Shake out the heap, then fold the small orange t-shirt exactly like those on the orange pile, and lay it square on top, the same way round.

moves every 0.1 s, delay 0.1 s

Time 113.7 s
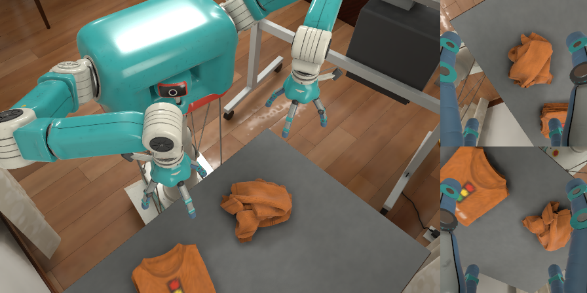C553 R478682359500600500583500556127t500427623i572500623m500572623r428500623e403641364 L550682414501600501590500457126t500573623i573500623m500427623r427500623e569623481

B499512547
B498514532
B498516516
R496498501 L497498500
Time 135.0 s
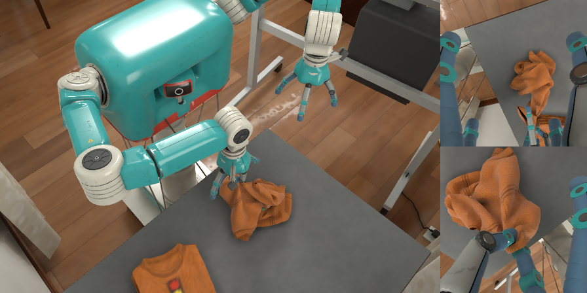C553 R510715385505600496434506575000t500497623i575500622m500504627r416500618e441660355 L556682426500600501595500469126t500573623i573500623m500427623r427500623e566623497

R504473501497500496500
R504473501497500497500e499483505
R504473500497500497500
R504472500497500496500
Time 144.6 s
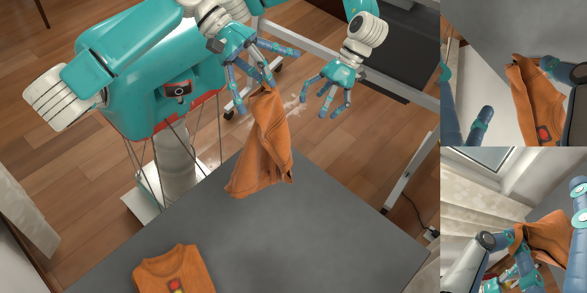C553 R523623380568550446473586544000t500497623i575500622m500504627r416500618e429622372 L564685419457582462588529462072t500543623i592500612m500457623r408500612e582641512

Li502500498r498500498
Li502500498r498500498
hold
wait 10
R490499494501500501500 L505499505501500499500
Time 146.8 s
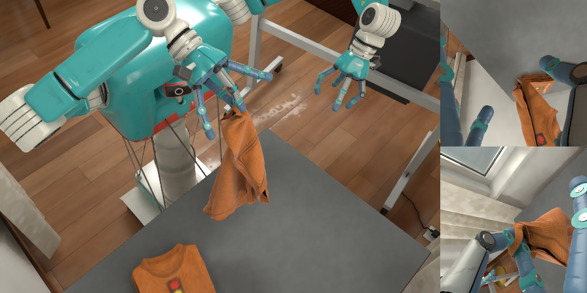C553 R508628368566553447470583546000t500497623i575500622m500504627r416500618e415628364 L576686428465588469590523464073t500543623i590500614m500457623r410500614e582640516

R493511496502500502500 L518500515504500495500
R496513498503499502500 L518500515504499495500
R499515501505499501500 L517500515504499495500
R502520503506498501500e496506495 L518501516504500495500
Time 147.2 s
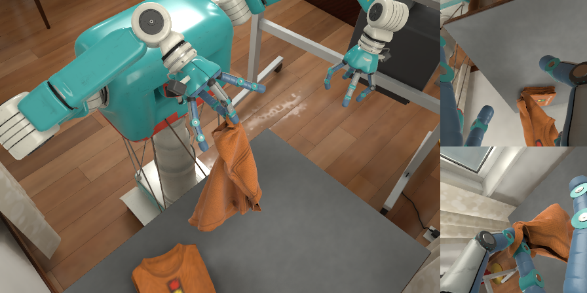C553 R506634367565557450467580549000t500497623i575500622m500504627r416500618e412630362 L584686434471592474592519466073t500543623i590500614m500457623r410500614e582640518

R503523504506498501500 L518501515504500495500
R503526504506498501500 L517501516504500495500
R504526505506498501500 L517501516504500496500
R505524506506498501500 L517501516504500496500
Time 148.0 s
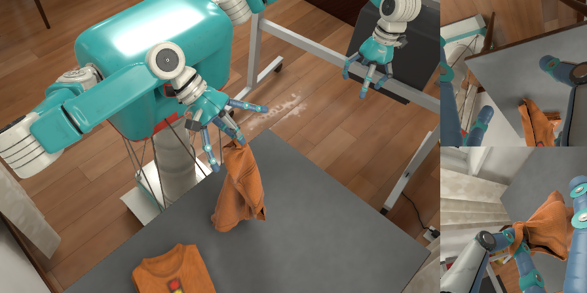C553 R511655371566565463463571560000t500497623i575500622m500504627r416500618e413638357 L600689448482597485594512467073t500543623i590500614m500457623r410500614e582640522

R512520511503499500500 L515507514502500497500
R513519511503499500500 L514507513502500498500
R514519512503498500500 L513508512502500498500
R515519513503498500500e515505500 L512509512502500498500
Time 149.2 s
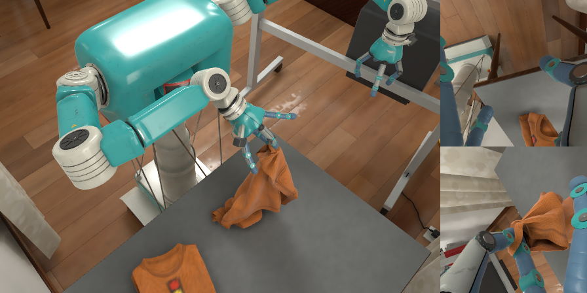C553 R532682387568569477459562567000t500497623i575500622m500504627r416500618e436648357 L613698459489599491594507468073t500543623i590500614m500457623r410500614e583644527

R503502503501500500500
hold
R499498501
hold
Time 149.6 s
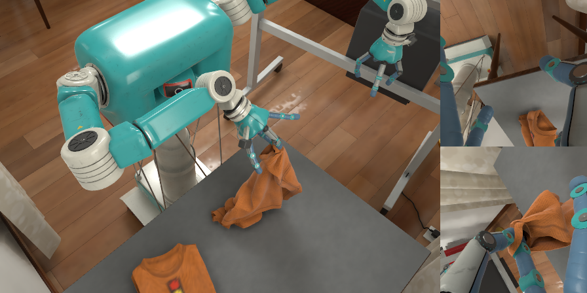C553 R534684389568570478459561567000t500497623i575500622m500504627r416500618e439650357 L613698459489599491594507467073t500543623i590500614m500457623r410500614e583644527

hold
hold
hold
hold
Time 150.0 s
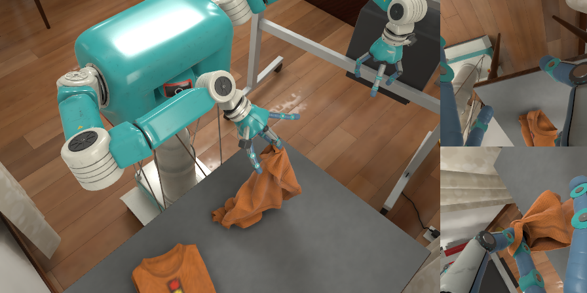C553 R534684389568570478459561567000t500497623i575500622m500504627r416500618e439650357 L613698459489599491594507467073t500543623i590500614m500457623r410500614e583644527

R507507507501500500500
R515515512502499500500
R518519514503498500500
R517519514504499500500e517509506
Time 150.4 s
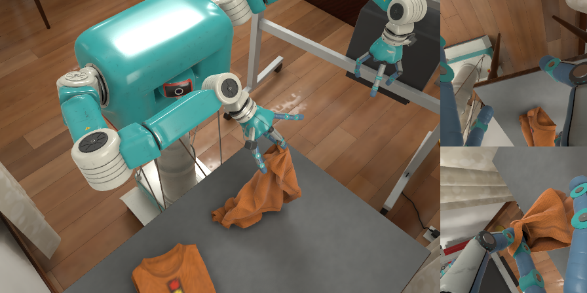C553 R539688392568570481458560568000t500497623i575500622m500504627r416500618e443652358 L613698459489599491594507467073t500543623i590500614m500457623r410500614e583643527

R515519514503499500500e517511506 L499498501
R515518514503499500500e516511506
R516519513503499501500e517513507
R515519512503499501500
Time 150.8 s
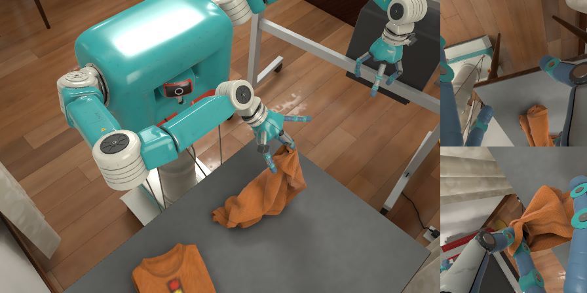C553 R546697398568571485457556571000t500497623i575500622m500504627r416500618e451657361 L613698459489599491594507467073t500543623i590500614m500457623r410500614e583643527

R515519513503499500500
R515518513503499500500
R515518513503499501500
R514518512502499501500
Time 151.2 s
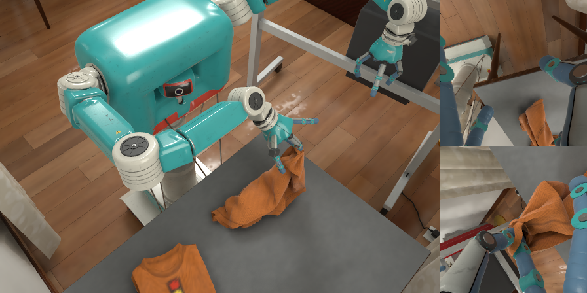C553 R553706403568573490455552572000t500497623i575500622m500504627r416500618e458663364 L613698459489599491594507467073t500543623i590500614m500457623r410500614e583644527

R514518512502499500500
R514517512503499500500
R514516512503499501500
R514516512503499501500
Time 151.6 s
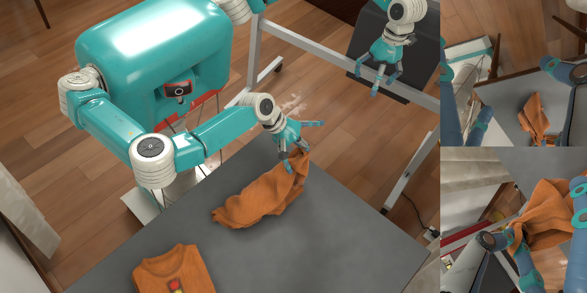C553 R560715408567574493453549574000t500497623i575500622m500504627r416500618e464669368 L613698459489599491594507468073t500543623i590500614m500457623r410500614e583644527

R514517512503499501500
R513516511502499500500
R513516511502499500500e510508512
R513516511502499500500e512509514
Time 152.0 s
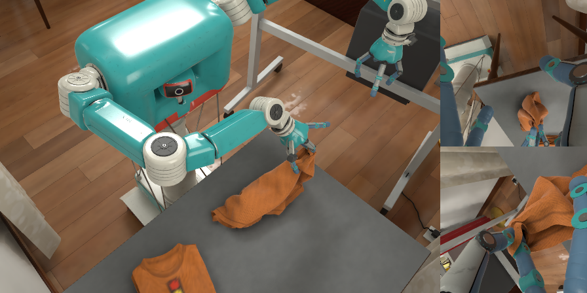C553 R566723413566575497451546575000t500497623i575500622m500504627r416500618e469675374 L613698459489599491594507468073t500543623i590500614m500457623r410500614e583644527

R513514511502499501500
R512515510503499501500
R512514510503499500500
R511514510502499500500
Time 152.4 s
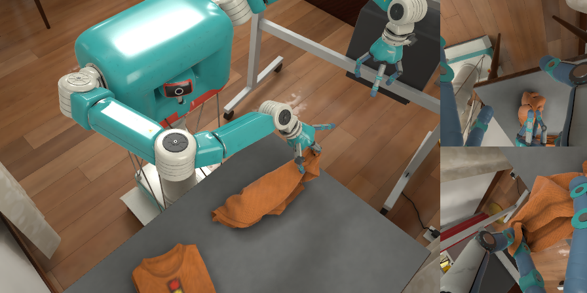C553 R572730417565576501450542576000t500497623i575500622m500504627r416500618e474679379 L613698459489599491594507467073t500543623i590500614m500457623r410500614e583643527

R511513510502499501500
R511513510
R511512509502500500500
R510512509502500500500
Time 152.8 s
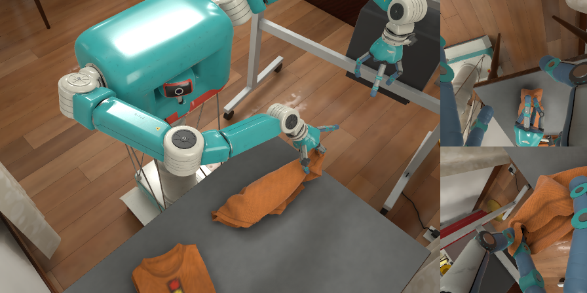C553 R577736421565576504448540576000t500497623i575500622m500504627r416500618e478684386 L613698459489599491594507467073t500543623i590500614m500457623r410500614e583643527

R510511509502499500500
R509510508502499500500
R505506505
hold
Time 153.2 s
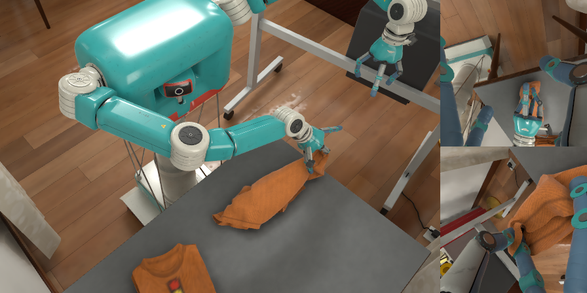C553 R581742424564576507448537577000t500497623i575500622m500504627r416500618e480689392 L613698459489599491594507467073t500543623i590500614m500457623r410500614e583643527

hold
hold
hold
R495492497
R491485494499500500500
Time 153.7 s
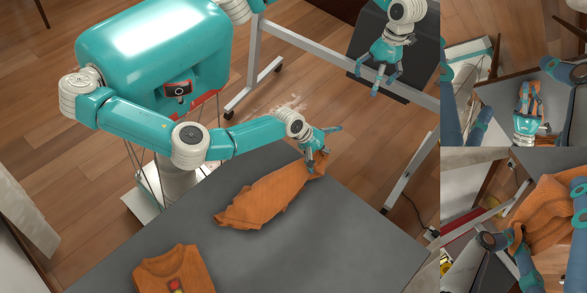C553 R581742424564576507448537577000t500497623i575500622m500504627r416500618e481689393 L613698459489599491594507467073t500543623i590500614m500457623r410500614e583643527

R489482492498500500500
R488482493498500500500
R488481492498499500500
R488481491
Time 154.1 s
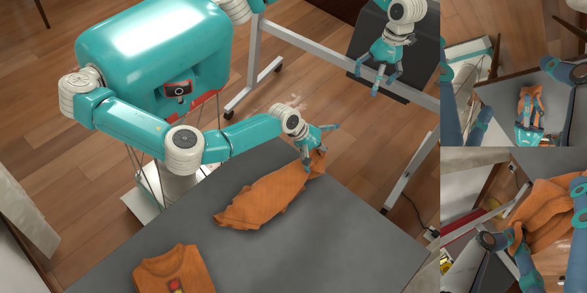C553 R576735421565576505448539576000t500497623i575500622m500504627r416500618e478685386 L613698459489599491594507467073t500543623i590500614m500457623r410500614e583643527

R488480492498500499500
R487480492498500499500
R487479492498500500500
R487479491498500500500
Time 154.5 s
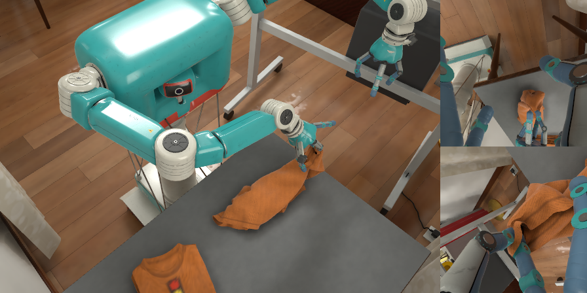C553 R571726417565576503448542574000t500497623i575500622m500504627r416500618e474680380 L613698459489599491594507467073t500543623i590500614m500457623r410500614e583643527

R487478491498499500500
R486477491498499500500e490483488
R486477492498500499500e490483489
R486477492497500499500e490484490
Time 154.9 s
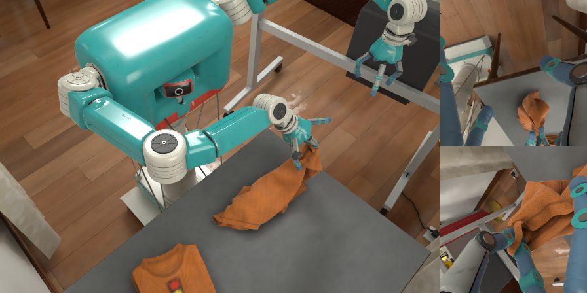C553 R566717413565576501447544573000t500497623i575500622m500504627r416500618e470673374 L613698459489599491594507467073t500543623i590500614m500457623r410500614e583644527

R486476491
R486475491498499500500
R486475491497499500500
R486474492497500499500
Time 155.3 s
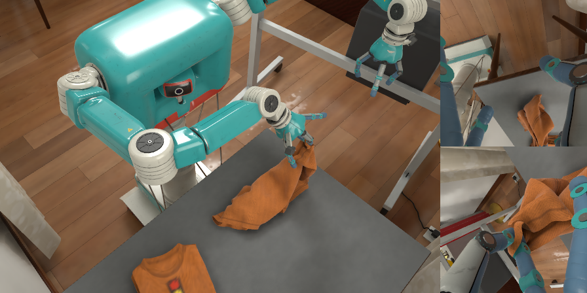C553 R560707409566575499447547571000t500497623i575500622m500504627r416500618e464667369 L613698459489599491594507467073t500543623i590500614m500457623r410500614e583643527

R485474492498500499500
R485474491498499500500
R485474491497498500500
R485472492497498499500
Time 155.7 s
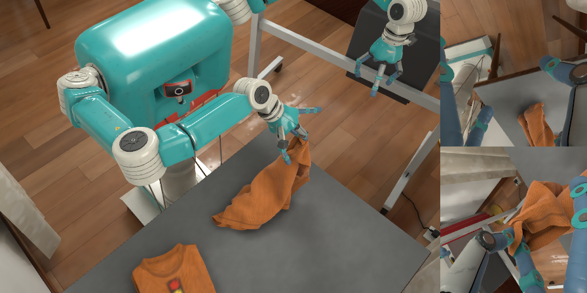C553 R553697405566575497447550568000t500497623i575500622m500503627r416500618e459660366 L613698459489599491594507467073t500543623i590500614m500457623r410500614e583643527

R485471492497496498500
R485471491496494498500
R484469490495493498500e480483493
R484468491496493499500
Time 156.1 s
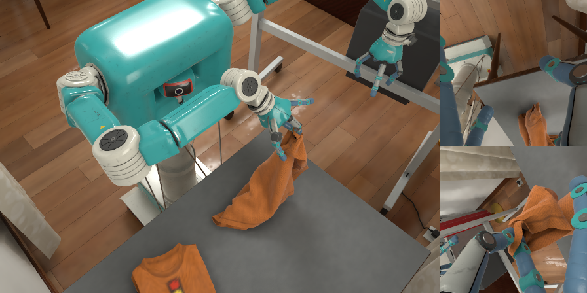C553 R547685401569573497444555562000t500497623i575500622m500504627r416500618e451655362 L613698459489599491594507467073t500543623i590500614m500457623r410500614e583643527

R483467492496494499500
R484469492496494498500
R490480495
hold
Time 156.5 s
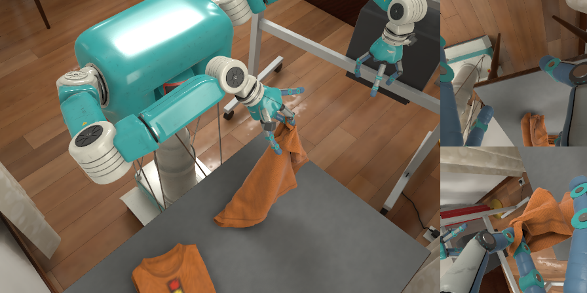C553 R541672397571571500440560553000t500497623i575500622m500504627r416500618e443649360 L613698459489599491594507467073t500543623i590500614m500457623r410500614e583643527

hold
hold
hold
hold
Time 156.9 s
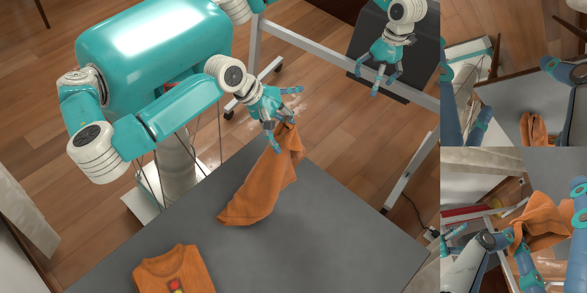C553 R540671397570571500440560553000t500497623i575500622m500504627r416500618e442648360 L613698459489599491594507467073t500543623i590500614m500457623r410500614e583643527

hold
L499498501
hold
hold
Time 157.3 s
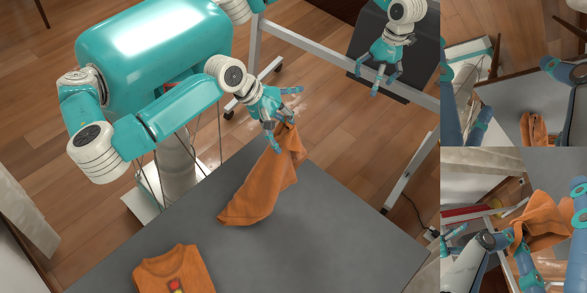C553 R540671397570571500440560553000t500497623i575500622m500504627r416500618e442648360 L613698459489599491594507468073t500543623i590500614m500457623r410500614e583643527

hold
hold
hold
hold
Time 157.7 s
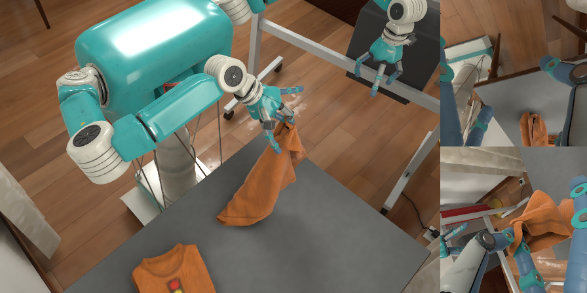C553 R540671397570571500440560553000t500497623i575500622m500504627r416500618e442648360 L613698459489599491594507467073t500543623i590500614m500457623r410500614e583643527

R493485497498496499500 L495494498499500501500
R486472493496494498500 L490490496497500503500
R483467491496493498500 L487487494496500505500
R484468493496493498500 L487487495495500505500
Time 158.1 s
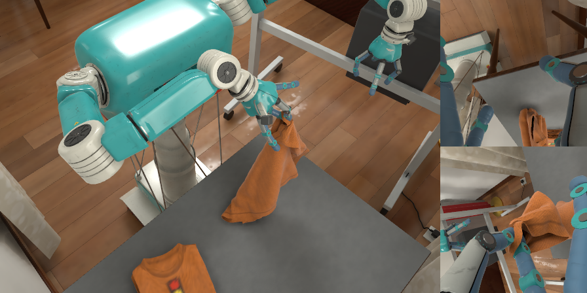C553 R537664395571570501438562548000t500497623i575500622m500504627r416500618e439646359 L610695457486598488594509467073t500543623i590500614m500457623r410500614e583643528

R486470493496493498500 L488487494495500505500
R486471494496493498500 L487486493495500506500
R487473495496493498500 L485486492495500506500
R488476496496494499500 L485487492495500506500
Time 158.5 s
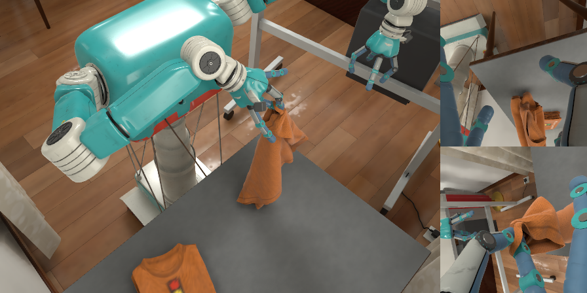C553 R531652392573568505435567537000t500497623i575500622m500504627r416500618e433643358 L604690454478596481593515467073t500543623i590500614m500457623r410500614e582643528

R489478497496494499500 L485487492494501506500
R490480497496493498500 L484487492494501506500
R492482497497491497500 L484487491493501506500
R492484497497489497500 L484487491493501506500
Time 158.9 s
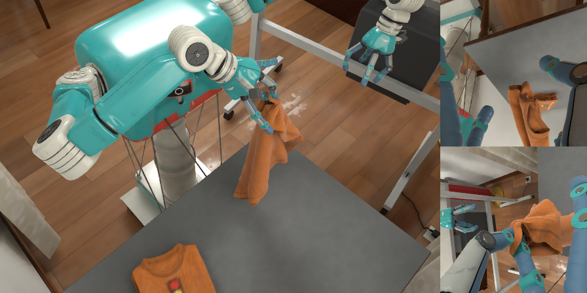C553 R527643390574567509434570526000t500497623i575500622m500504627r416500618e430641358 L598685450470591473591520464073t500543623i590500614m500457623r410500614e582642529

R493484498497489498500 L484488491494501506500
R493485499497489498500 L483487490493501506500
R493486499497488497500 L482488490493501506500
R493486498497488497500 L482488490493501506500
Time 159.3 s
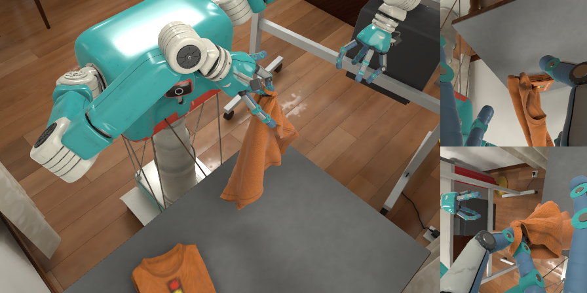C553 R524637389574565519433573512000t500497623i575500622m500504627r416500618e428642357 L590680445461585465589524461073t500543623i590500614m500457623r410500614e582643530

R493487498497489498500 L483488490494501506500
R494488499498490498500 L484488490494502506500
R494489500498490498500 L484489490493501506500e499498499
R494490499497490498500 L483490490493501506500
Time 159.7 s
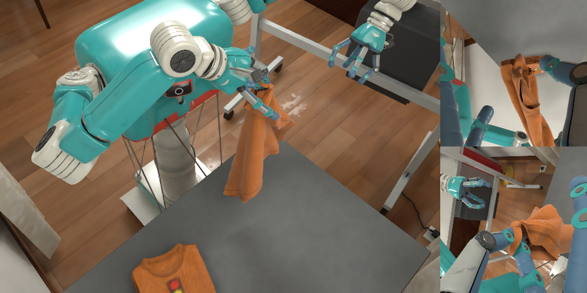C553 R521632389572563528435576498000t500497623i575500622m500504627r416500618e428644357 L583675440453578458585528457073t500543623i590500614m500457623r410500614e582643530

R495490500497490498500 L484490490494501506500
R496490501498490498500 L485491491494501506500
R496492501498490498500 L485492491494501505500
R496493500498491498500 L485492491494501505500
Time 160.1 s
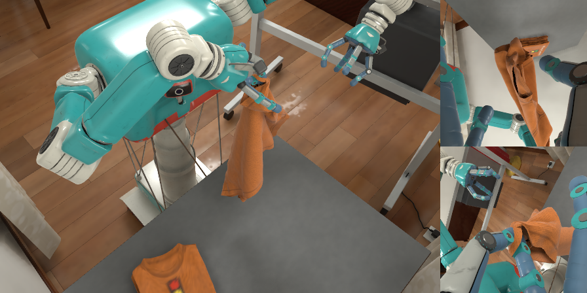C553 R519628388569562537438577486000t500497623i575500622m500504627r416500618e430644357 L576671436446569452582532453073t500543623i590500614m500457623r410500614e582643530

R497493500498491498500 L486492491495501505500
R497493501498491498500 L487494491495501505500
R498495502498492498500 L488495492495501504500
R498496502498493498500 L489494493496501504500
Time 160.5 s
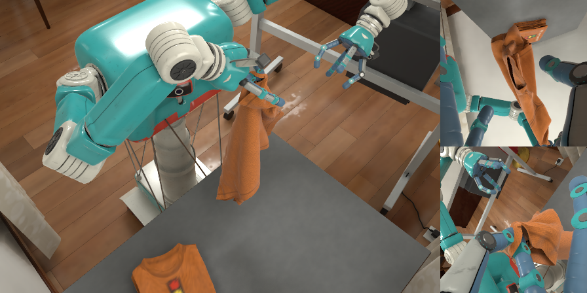C553 R518626389565562544443578475000t500497623i575500622m500504627r416500618e432645357 L570669431440561448579534449073t500543623i590500614m500457623r410500614e583644529

R498497502498495499500 L493495497
L497498499499500501500
R499498501
hold
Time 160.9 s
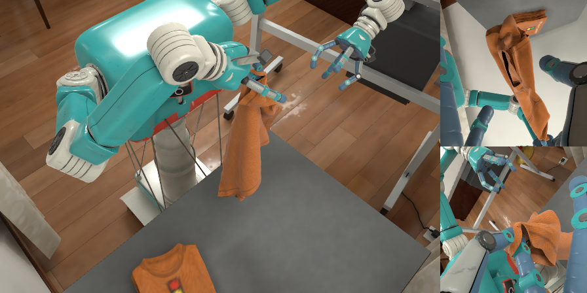C553 R518626389563562547445578471000t500497623i575500622m500504627r416500618e434645358 L568668430438557446578535448073t500543623i590500614m500457623r410500614e583644528

hold
hold
hold
hold
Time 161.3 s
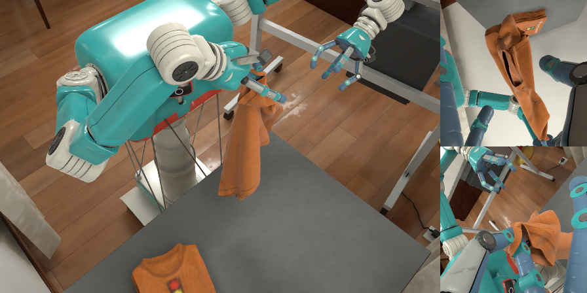C553 R518626389563562547445578471000t500497623i575500622m500504627r416500618e434645358 L568668430438557446578535448073t500543623i590500614m500457623r410500614e583644528

hold
hold
hold
hold
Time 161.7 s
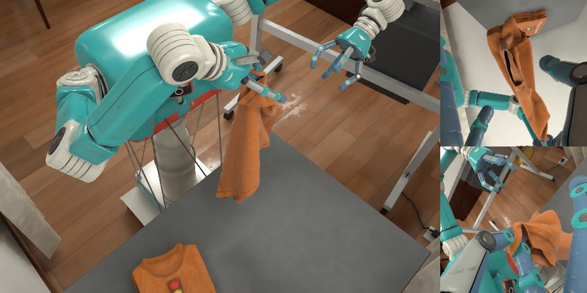C553 R518626389564562546445578471000t500497623i575500622m500504627r416500618e434645358 L568668430438557446578535448073t500543623i590500614m500457623r410500614e583644528

hold
L494496496499499502500t500497500i506500495m500503500r494500495
L489493491498499504500t500495500m500505500
L486491488498500504500t500495500m500505500
L485491487498500505500t500495500m500505500
